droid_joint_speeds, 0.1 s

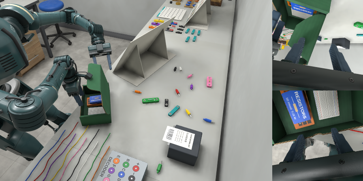R joints 89 25 -98 118 76 -82 85, 374 -39 876, 15 3 -99, 16 -99 0, 59. L joints 66 57 -69 112 100 -46 150, 471 97 955, 24 -76 -60, 96 29 2, 56. Torso joints 354. Base. Camera 656 -713 1558, -2 73 -68, 100 3 0

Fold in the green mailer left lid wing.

[0.00, 0.00, 0.00, 0.00, 0.00, 0.00, 0.00, 0.46, -0.20, -0.33, 0.10, -0.31, 0.29, 0.08, -0.58, 0.49, 0.000, 0.000, 0.000, 0.00]
